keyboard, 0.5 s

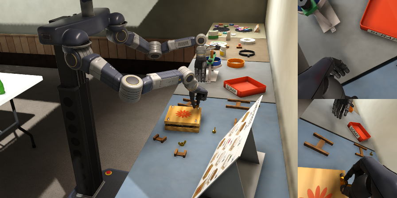R 216 712 1380, 1 100 0, 69 -1 73, 4, tips 15 33 125, 16 60 126, 7 44 64, -10 43 57, -21 41 52. L 306 696 1707, -10 73 -67, -15 -68 -72, 60, tips 15 -9 125, 21 -84 125, 4 -84 125, -12 -84 122, -27 -87 109. Base. Camera 1658, -2 44 90, 100 5 0

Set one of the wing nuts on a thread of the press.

R> d16 f12 w27 x4 L> x1
